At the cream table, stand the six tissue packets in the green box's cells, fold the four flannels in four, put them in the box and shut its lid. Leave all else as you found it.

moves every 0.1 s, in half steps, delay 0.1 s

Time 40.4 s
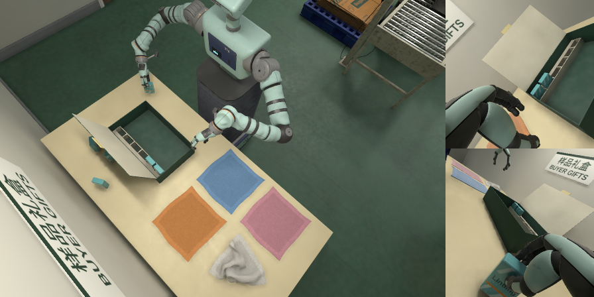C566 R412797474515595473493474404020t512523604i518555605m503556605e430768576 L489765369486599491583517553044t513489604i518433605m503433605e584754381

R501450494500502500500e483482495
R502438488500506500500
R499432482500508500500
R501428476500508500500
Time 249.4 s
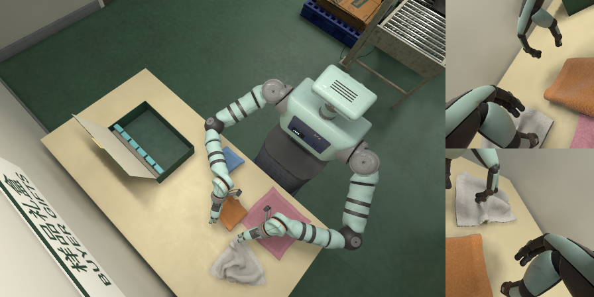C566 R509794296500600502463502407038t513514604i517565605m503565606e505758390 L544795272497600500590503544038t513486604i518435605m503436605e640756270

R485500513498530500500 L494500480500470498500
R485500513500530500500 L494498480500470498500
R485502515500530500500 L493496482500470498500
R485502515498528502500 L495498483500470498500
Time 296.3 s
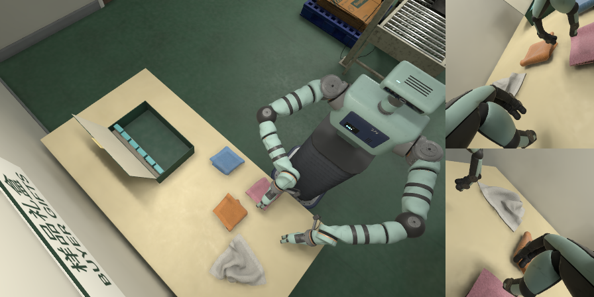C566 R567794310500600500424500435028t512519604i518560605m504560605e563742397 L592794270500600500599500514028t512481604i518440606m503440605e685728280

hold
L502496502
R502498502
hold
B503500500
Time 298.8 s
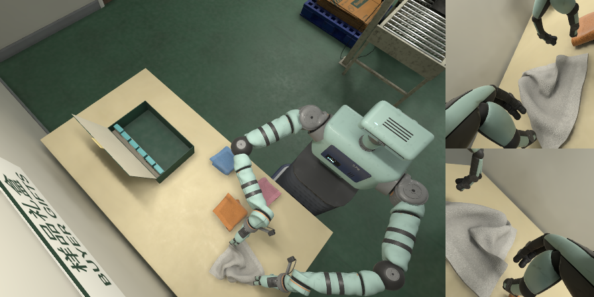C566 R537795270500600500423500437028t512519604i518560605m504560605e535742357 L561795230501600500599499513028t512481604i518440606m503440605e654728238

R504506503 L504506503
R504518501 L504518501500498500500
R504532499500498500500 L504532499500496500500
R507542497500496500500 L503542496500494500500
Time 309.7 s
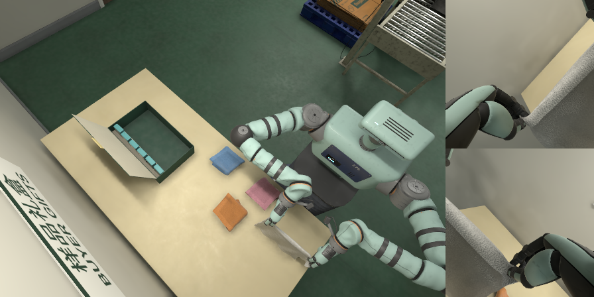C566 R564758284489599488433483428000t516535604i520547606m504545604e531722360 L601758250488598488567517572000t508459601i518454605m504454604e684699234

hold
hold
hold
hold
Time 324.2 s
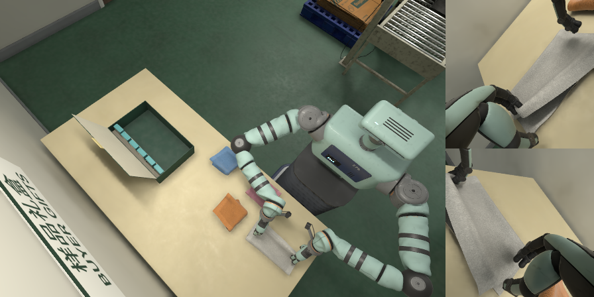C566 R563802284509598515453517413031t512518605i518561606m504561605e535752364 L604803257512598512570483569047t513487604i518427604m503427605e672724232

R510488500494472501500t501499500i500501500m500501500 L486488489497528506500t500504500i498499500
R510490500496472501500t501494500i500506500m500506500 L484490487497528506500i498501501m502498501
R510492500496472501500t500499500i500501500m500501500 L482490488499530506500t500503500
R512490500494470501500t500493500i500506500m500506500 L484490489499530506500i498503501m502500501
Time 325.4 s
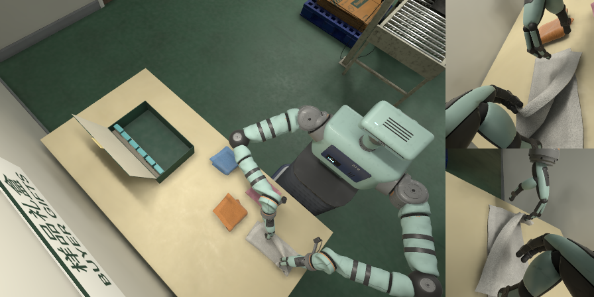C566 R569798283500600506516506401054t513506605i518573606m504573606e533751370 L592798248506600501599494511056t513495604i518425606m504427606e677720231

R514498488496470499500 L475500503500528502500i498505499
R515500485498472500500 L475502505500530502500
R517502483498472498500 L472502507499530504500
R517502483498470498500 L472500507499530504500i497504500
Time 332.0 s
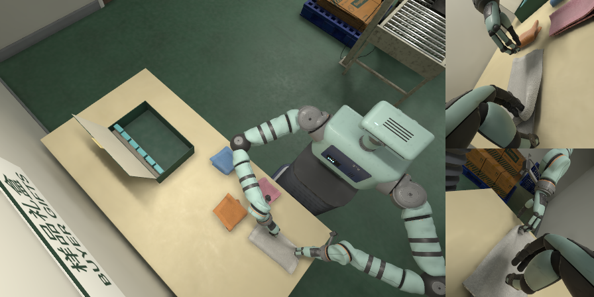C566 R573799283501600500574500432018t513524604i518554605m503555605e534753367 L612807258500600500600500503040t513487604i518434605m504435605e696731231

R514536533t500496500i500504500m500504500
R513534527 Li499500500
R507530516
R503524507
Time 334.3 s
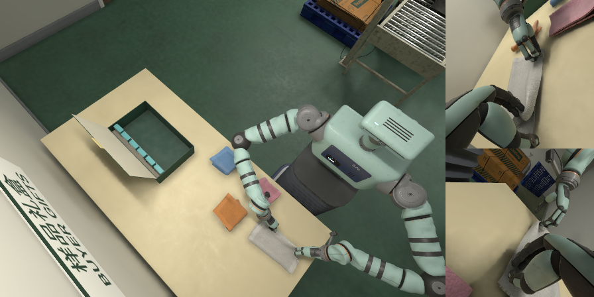C566 R575812288501600500574499432005t514534601i518549603m503555604e537760372 L612807258500600500600500503040t513487604i518434605m504434605e696731231

R500500502t499495503i500503502m500501501 Li499502501
Rt499495502
R502502502t499496502i500502501
Rm500500501
hold
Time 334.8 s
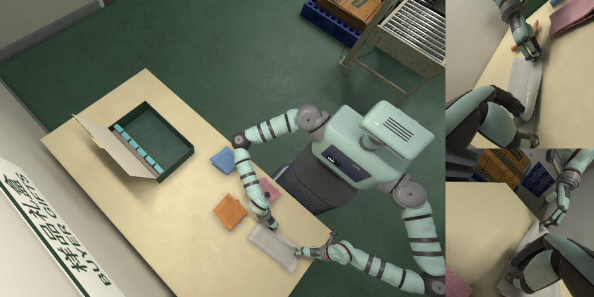C566 R575812288501600500574499432011t513529604i518551605m503553604e537760372 L612807258500600500600500503040t513487604i518435605m503434605e696731231

Li500501499
Rt500498501
hold
Rt500497501i500502501
R499504504t500498501i500501501m500498501
Rt500502500i500499500m500501501
R500502502t500507498i500496499m500499500
hold
Rt501508498i500495499m500498500 Li500501500
Rt501510496i499494497m500497499 Li499500500
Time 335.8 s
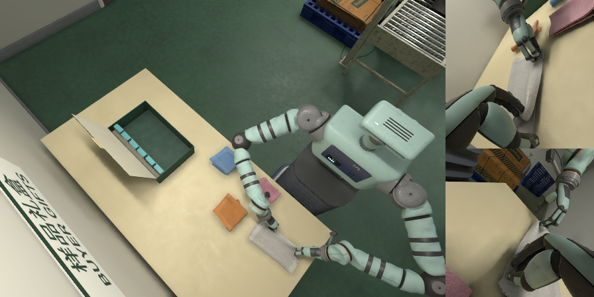C566 R575812288501600500574499432005t513533603i518549605m503553604e537760372 L612807258500600500600500503040t513487604i518435605m503434605e696731231

Ri499494498 Li499500500
R499502504t501507497m500497499 Li499500500
Ri500496499m500498500 Li500501500
Li501500500
hold
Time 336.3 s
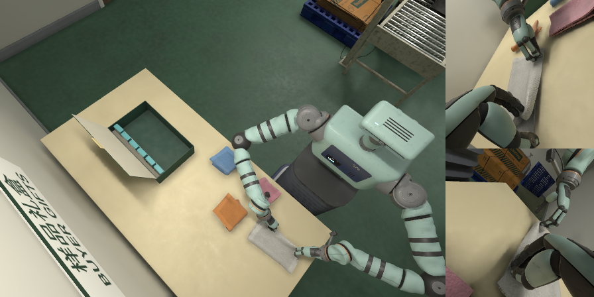C566 R575813288501600500574499432000t513539601i517546604m503550603e537760372 L612807258500600500600500503041t513487604i518434605m504433605e696731231

R500502502m500498500
hold
Li499501500
hold
Lm500501500
hold
R499500504
R499492504500502500500t501500501i500499500m500500501
R501486504498502500500t500489503i500506501m500504502
R504486503496502497500t500484503i500510501m500507502
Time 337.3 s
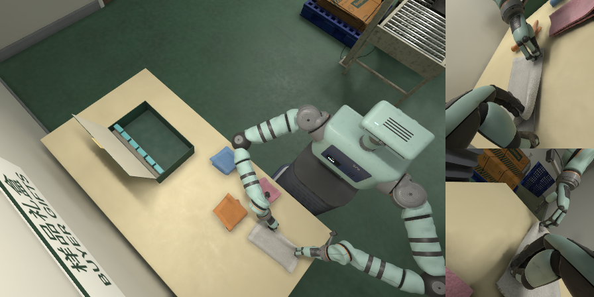C566 R575812288501600499573499432000t513538602i517546604m503550604e536760373 L612807258500600500600500503040t513487604i518435605m503434605e696731231

R506490503t500488502i500507501m500504501
R506492503498500498500t500488501i500509501m500507501
R506494503t500496500i500503500m500502500
Rt500492500i500507500m500507500
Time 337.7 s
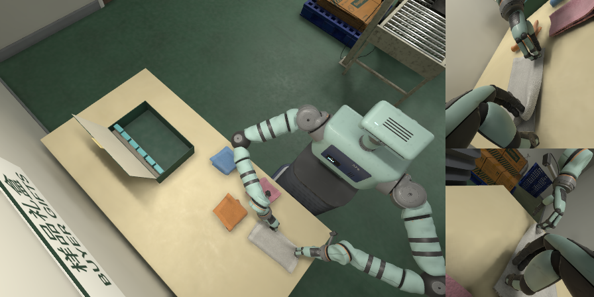C566 R576810289502600498573497431018t513524604i517555605m503555605e536760373 L612807258500600500600500503040t513487604i518435605m503434605e696731231

R504500503t500492500i500507500m500507500 Lm500500499
Ri500507500
R502500500
Li500499500
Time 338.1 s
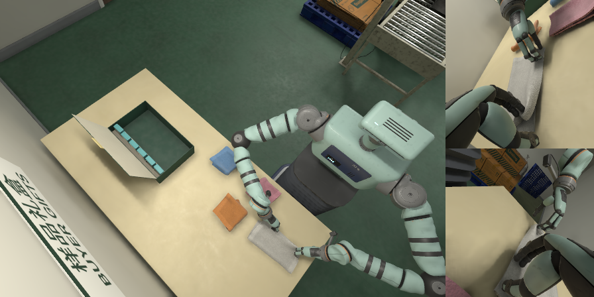C566 R577811289503600498573497432036t513515604i517564605m503564606e536760373 L612807258500600500600500503040t513487604i518435605m503434605e696731231

hold
Lm501500501
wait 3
R502500502 Lm500501500
R502502502
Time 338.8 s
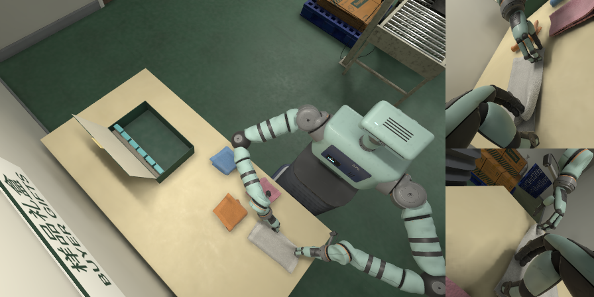C566 R577811289503600498573497432038t513514604i517565605m503564606e536760373 L612807258500600500600500503040t513487604i518434605m504434605e696731231

R500504502
R500504502
R502502502
R502502502
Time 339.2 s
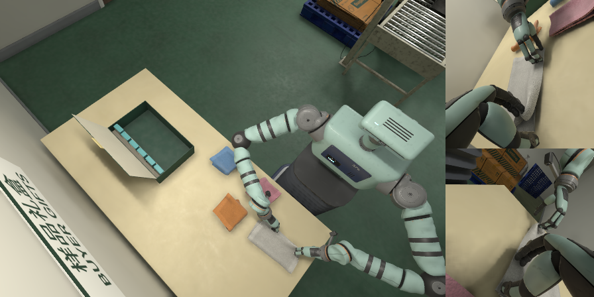C566 R577812289503600498573496432038t513514604i517565605m503564605e537761373 L612807258500600500600500503040t513487604i518434605m504434605e696731231

Lm499501500
Rt500502500i500499500m500499500
R502502502t500504500i500498500
Rt501509499i500495500m500497500
R500502502t501513498i500493499m500496499 Lm500499500
Rt501513498i500493499m501495499
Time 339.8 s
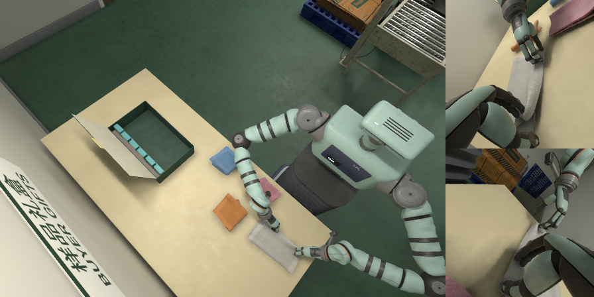C566 R577812289503600498573496432033t513517604i517563605m503563605e537761373 L612807258500600500600500503040t513487604i518434605m503435605e696731231

R500502502t501513497i500492498m501494499 Lm501499500
Rt500507499i500495499
R500502502t500501500i500498500m500497500 Li500501500
R500502502500500500500t499496501i500501501
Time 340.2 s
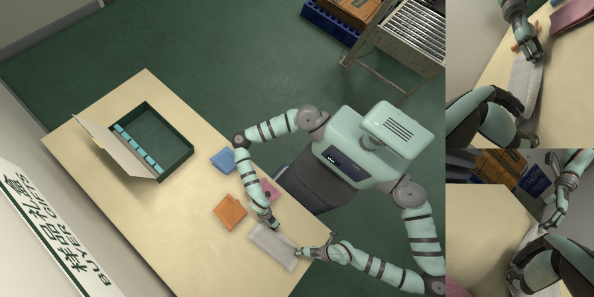C566 R577812289503600498573496432012t514531602i517554604m504558604e537761373 L612807258500600500600500503040t513487604i518434605m503434605e696731231

R499502504t499495501m500498501
R499504504i500502501
Rt500496502m500499501
hold
Rt500497501i500502500
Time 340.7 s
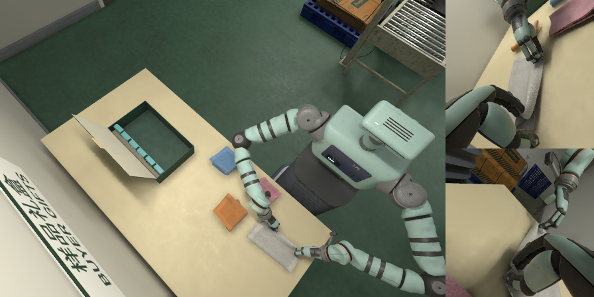C566 R577812288503600497573496432016t513527603i517555605m504557604e537762373 L612807258500600500600500503040t513487604i518434605m504434605e696731231

Rt500496501i500500501m500500501 Li500502500
Rt500495501m500499501
R499504504t500498501i500500501 Li499502500
Rt500499500i500499499m500500501
Rt501509498i500493498m500497499 Lm499500500
R499504504t501516494i500489496m500495498
Rt502518493i500488496m500494498
Rt502519491i500488495m500493498
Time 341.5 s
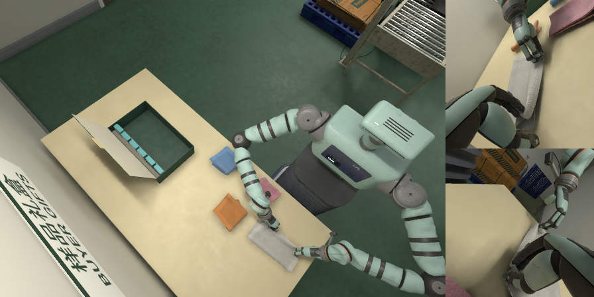C566 R577812289503600497573496432008t513532602i517550604m504555604e537762373 L612807258500600500600500503040t513487604i517434605m503435605e696731231

Rm500493498 Lm501500500
Ri499489495
R499504504t502516493i499489496m500495499
Rt501514495i499490497 Lm501499499
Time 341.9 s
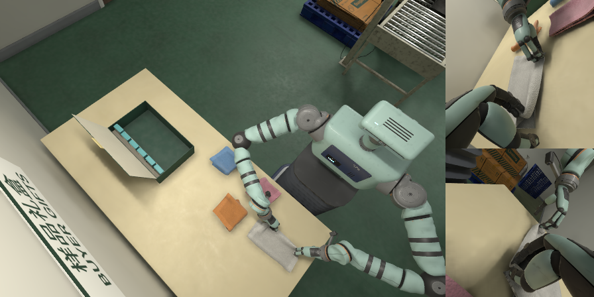C566 R577813289503600497573496432002t514535601i518548603m504552603e537762373 L612807258500600500600500503040t513487604i517434606m503435605e696731231

Rt501512495i499491497 Li500502499
Rt501510497i499492498m500496500
R500506502 Lm500499500
Rt501513494i499489496m500495499 Lm500499501
R497504504t502516493i499488495m500494499
Rt502520490i499485494m500493498 Li500502500
Ri499484493
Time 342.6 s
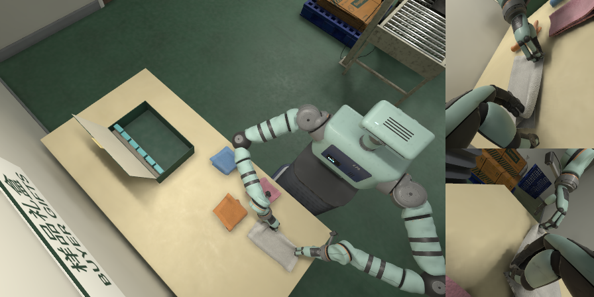C566 R577813289503600497573496432001t513535603i517548604m503551604e537762373 L612807258500600500600500503040t513487604i518434605m503434605e696731231

Rt503521489m501493497 Lm500499501
R497504504m501493497
Li499502500
R499502504
Rm500493498 Li499502501
hold
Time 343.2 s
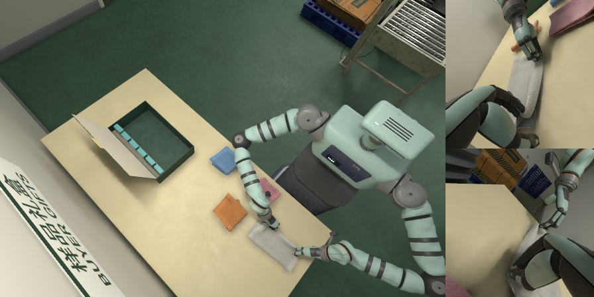C566 R577813289503600497573496432001t511535602i514548604m504550604e537762373 L612807258500600500600500503040t513487604i518434606m503434606e696731231

Ri503484493
Lm500499500
hold
Rt503522489 Li499502499m500499499
R498502502
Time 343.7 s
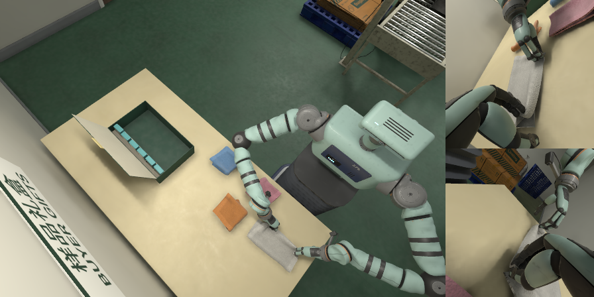C566 R577813289503600497573496432001t513535603i518548604m504550604e537762373 L612807258500600500600500503040t513487604i517434606m503434605e696731231

R498496502 L498494502i500502499
R496488501i499483493m500492497 L496488501m501499500
R494478499 L496482501
R493470495 L494478499
R493468495 L492478499i500499500m500501500
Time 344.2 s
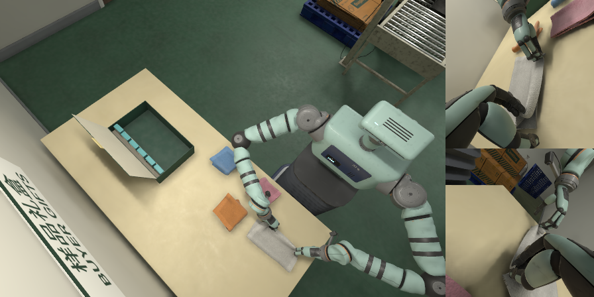C566 R576810288503600498573496432000t512535603i514547605m503549604e536760373 L611805258500600500600500503039t513487604i517436605m504434605e695730230

R491470494502498502500t504523488i503483492 L492480499
R488472490 L491478496i500498500
R488474490 L491478494
R488472490502500502500 L491480494
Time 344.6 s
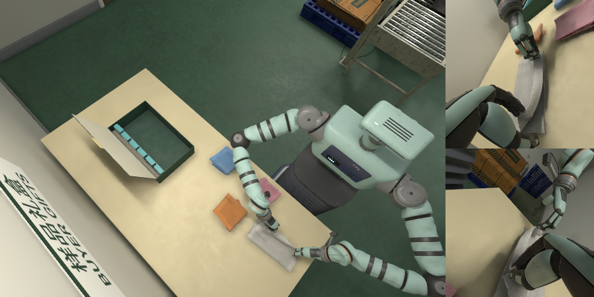C566 R574804286502600498573497432000t511535603i514547605m503549604e535756371 L609800257500600500600500503040t513487604i518435605m504434605e694727230

R488472490 L491480494
R488472490 L489478494
R485474491 L489478494
R486474489502500502500 L491480492
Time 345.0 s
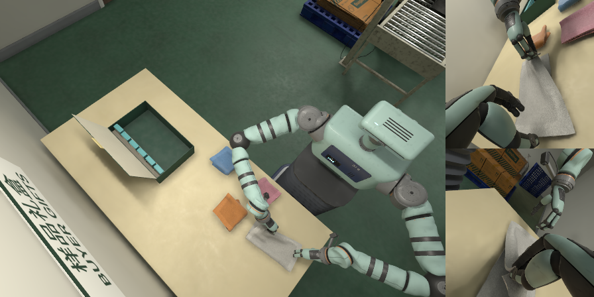C566 R570798283501600499573499432000t511535603i514547605m503549604e534751368 L606796255500600500600500503040t513487604i518434605m504435605e693723230

R486476487 L489482492
R484478487 L488484490
R483482484 L486486489
R481484482 L484490489
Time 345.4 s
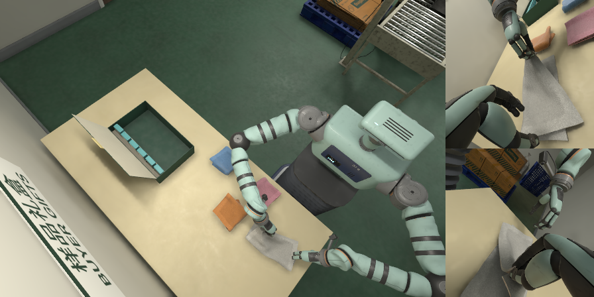C566 R567794281500600500574500432000t511535603i514547605m503549604e533749366 L604793253500600500600500503040t513487604i518434605m504435605e692721230

R481484484 L484490489e482488501
R481484484 L484490487
R481484482 L484490487
R481484482 L484490487
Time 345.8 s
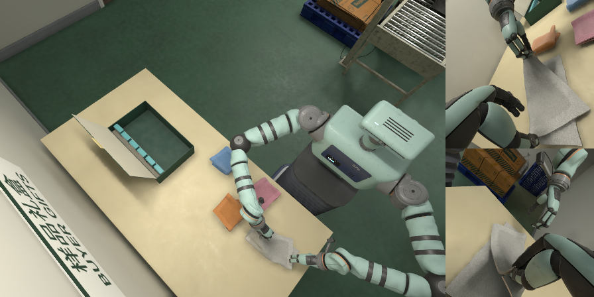C566 R562791276500600500573500432000t511535603i514547605m503549604e534747363 L600791250500600500600500503040t513487604i518434605m504435605e689719230

R483484483 L484490487
R481486484 L484490487
R481488484 L484492487
R481492482 L484494487
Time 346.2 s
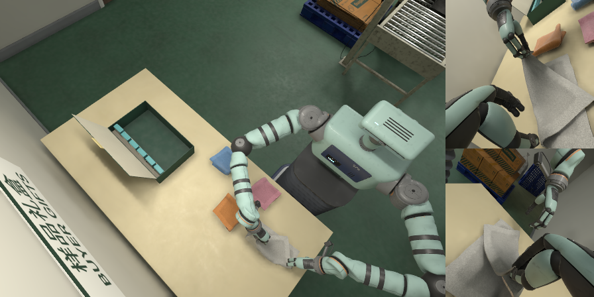C566 R558788272500600500574500432000t511535603i514547605m503549604e535745359 L596790246500600500600500503040t513487604i518434605m504435605e686718230

R479494480 L484496487
R479496480 L485498485
R481498482 L486498487
R484498487 L490498490
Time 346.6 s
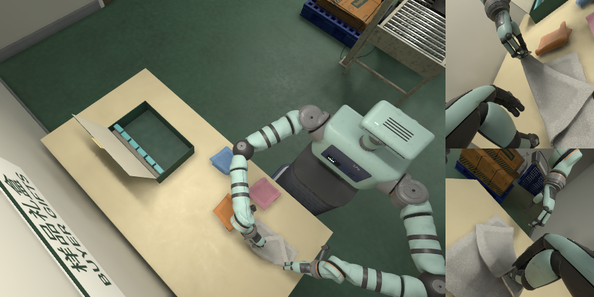C566 R553788267500600500574500432000t511535603i514547605m503549604e537744354 L592789243500600500600500503040t513487604i518434605m504435605e683718231

R491496492 L493496495
hold
R500496502
L502498502
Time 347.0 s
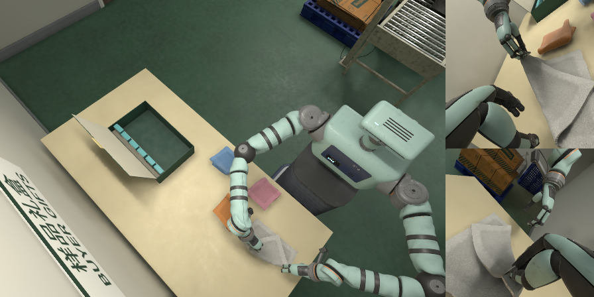C566 R550788265500600500574500432000t511535603i514547605m503549604e538744351 L590789241500600500600500503040t513487604i518434605m504435605e681718231

hold
hold
R498500500500504500500 L503498505500494500500
R494502497500510500500 L507500507500488500500
R491504494500518500500 L512502512500480500500
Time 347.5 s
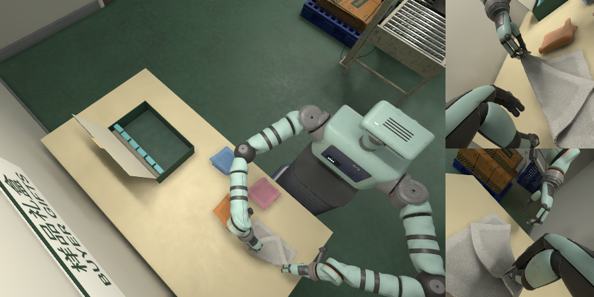C566 R550788265500600500572500430000t511535603i514547605m503549604e538744351 L591790241500600500600500507040t513487604i518434605m504435605e681718231

R486506489500524500500 L515504515500474500500i500501500
R482506486500526500500 L517506517500470500500
R482508486500528502500 L517506517500470500500
R482508486498528502500 L515506517500470500500
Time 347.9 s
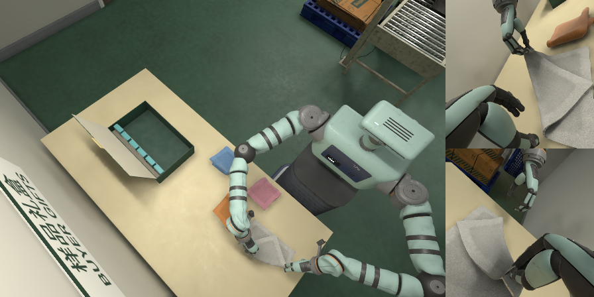C566 R546790262500600501558500419000t511535603i514547605m503549604e538745351 L594791244500600500596500526040t513487604i518435605m504435605e683720230

R482508486498528500500 L515506517500468500500t500499500
R482510488500528500500 L515506517500468500500
R484512489500526502500 L517506516500468500500e485506501
R487516491498526502500 L515506515500470500500
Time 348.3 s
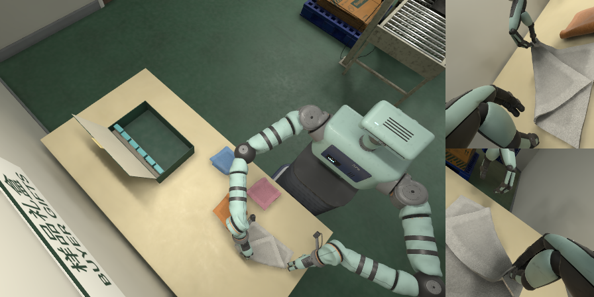C566 R541794258500600500537500407000t511535603i514547605m503549604e538745351 L598793248500600500586500551039t513486604i517435605m504435605e682723230

R489518492498524500500 L513510517500472500500
R489520492500524500500 L513516517500474500500
R491520492500524500500 L511522516500476500500
R491520494500522500500 L510524514500476500500
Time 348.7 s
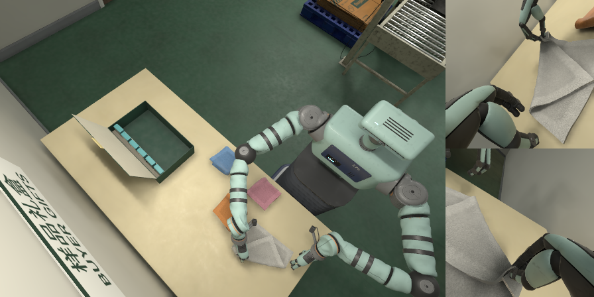C566 R539798256500600500521500402000t511535603i514547605m503549604e539746351 L600797250499600500575500566039t513486604i517435605m504435605e679725231

R489522494500522502500 L510524514500476500500
R491518494500520502500 L510520514498480498500
R496510497500514500500 L508514512498486498500
R498504500500508500500t504519491i503485493m500494497 L505506507500492500500
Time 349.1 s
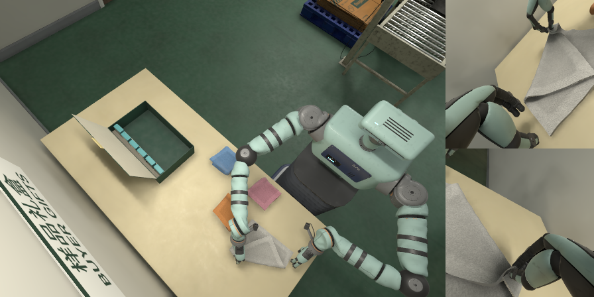C566 R537803254500600500506500400000t511535603i514547605m503549604e540748350 L602802253500600500564500577039t513486604i517435605m504435605e675731232

Rt503506497i503494497m500499499
Rt501494501i502503500m500503501 L500498502
Rt499491501i499505500m500504501
Rt499491502i500506501
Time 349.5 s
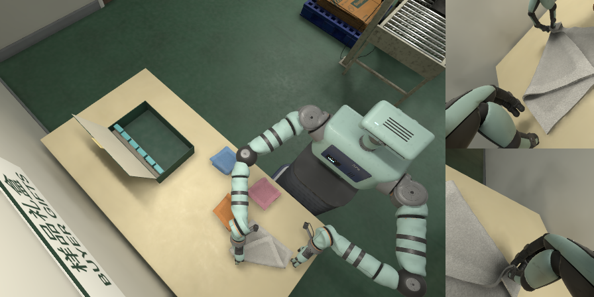C566 R536803254500600500504500400005t513532603i518549605m503550605e540748349 L602803253500600500562500579039t513486604i517435605m504435605e674732232

Ri500503500
Rt500493500i500506500m500506500
Rt500499500i500501500m500501500
R502494502t500495500i500505501m500505500
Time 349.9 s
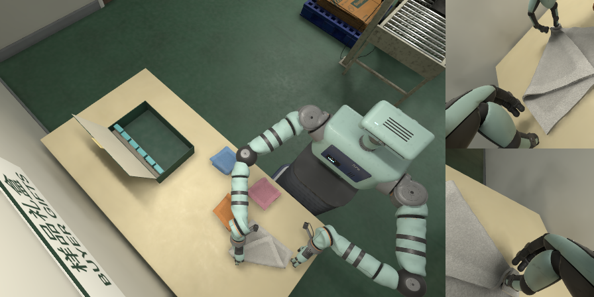C566 R536803254500600500504500400019t512524604i518555605m503555605e540748349 L602803253500600500562500579039t513486604i517435605m504435605e674732232

R502492502t500498500
R503488505t500493500i500507500m500507500
R505482505t500492500i500507500m500507500
R507476507
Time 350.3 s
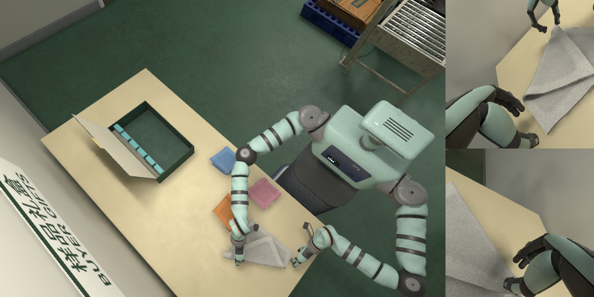C566 R537802255500600500504500400028t512519605i518560606m503560605e540747350 L602803253500600500562500579039t513486604i517435605m504435605e674732232

R508470510e488480508
R512468514500504500500
R515470519500510500500
R512476514500508500500
